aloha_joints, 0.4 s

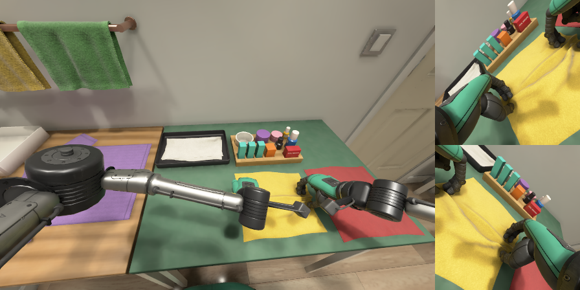R joints 81 101 -107 133 35 -34 52, 372 -327 795, 1 1 -100, 99 14 1, 28, tips 15 29 123, 24 73 125, 6 71 125, -9 40 65, -21 39 59. L joints 80 7 -103 107 30 -84 96, 377 -129 794, 1 0 -100, -98 21 -1, 11, tips 15 -35 123, 23 -61 124, 6 -61 124, -10 -40 63, -22 -39 57. Torso joints 228. Base. Head -5 36. Camera 148 -7 1282, 71 -7 -70, -9 -100 1
[1.395, 0.120, -1.794, 1.869, 0.530, -1.474, 1.682, 0.11, 0.015, -0.035, 0.123, 0.023, -0.061, 0.124, 0.006, -0.061, 0.124, -0.010, -0.040, 0.063, -0.022, -0.039, 0.057, 1.415, 1.756, -1.871, 2.327, 0.616, -0.591, 0.907, 0.30, 0.015, 0.029, 0.123, 0.024, 0.073, 0.125, 0.006, 0.071, 0.125, -0.009, 0.040, 0.065, -0.021, 0.039, 0.059, 0.228, 0.000, 0.000, 0.000, -0.087, 0.630]

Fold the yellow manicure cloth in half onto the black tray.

[1.394, 0.115, -1.792, 1.845, 0.538, -1.459, 1.666, 0.17, 0.015, -0.032, 0.124, 0.024, -0.063, 0.125, 0.006, -0.062, 0.125, -0.010, -0.041, 0.066, -0.021, -0.039, 0.058, 1.415, 1.726, -1.862, 2.302, 0.641, -0.601, 0.896, 0.29, 0.016, 0.030, 0.124, 0.024, 0.068, 0.125, 0.006, 0.067, 0.124, -0.010, 0.040, 0.065, -0.021, 0.039, 0.059, 0.227, 0.000, 0.000, 0.000, -0.087, 0.628]
